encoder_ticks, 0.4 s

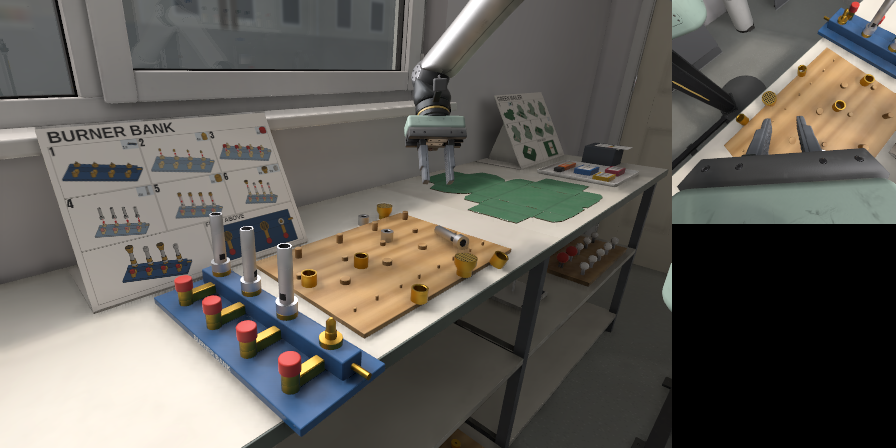R joints 81 49 0 83 19 82 23, 191 -467 166, 23 57 -79, 93 -37 0, 35. Torso joints 544. Base. Camera 655 156 358, -35 -86 -36, -93 37 1
2965,2603,2051,2997,2261,2978,2308,35,544,0,0,2048

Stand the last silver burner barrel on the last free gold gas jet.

2993,2780,2043,2812,2142,3099,2145,35,544,0,0,2048
